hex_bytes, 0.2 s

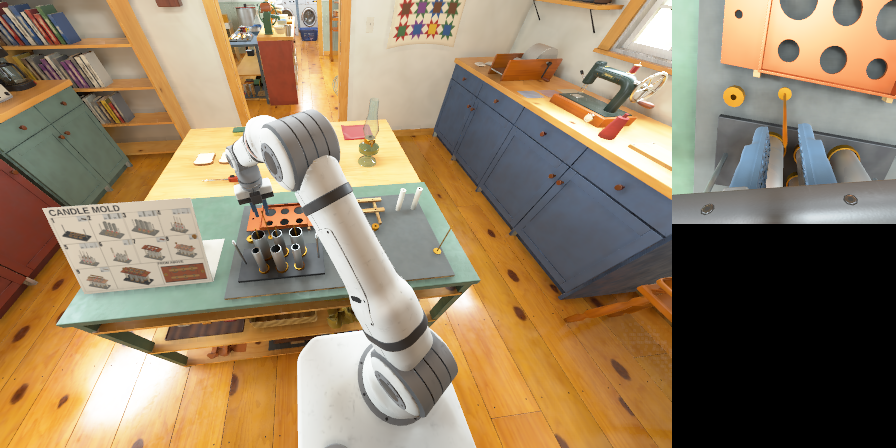R -263 577 559, 0 100 0, 92 0 38, 24. Base. Head -7 49. Camera 739, 0 75 66, 100 0 0

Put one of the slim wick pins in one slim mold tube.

7FF7F986E800800800C7B800800800800800
